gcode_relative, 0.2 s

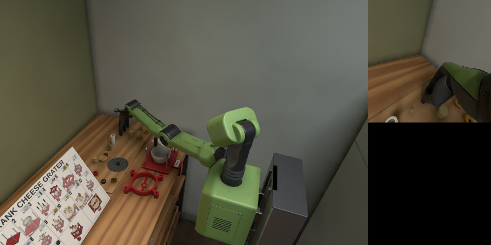R 727 -512 939, 24 14 -96, 52 -86 0, 6, tips 15 31 124, 16 59 125, 6 44 67, -10 41 58. Base. Camera 67 620 1849, 20 -81 -56, -95 -29 9

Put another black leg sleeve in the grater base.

G91 G1 X0.1 Y0.0 Z8.3 A0.0 B0.0 C0.0 S0.0
M100 (middle) 0.1 0.1 -1.6
M100 (ring) 0.0 0.3 -1.5
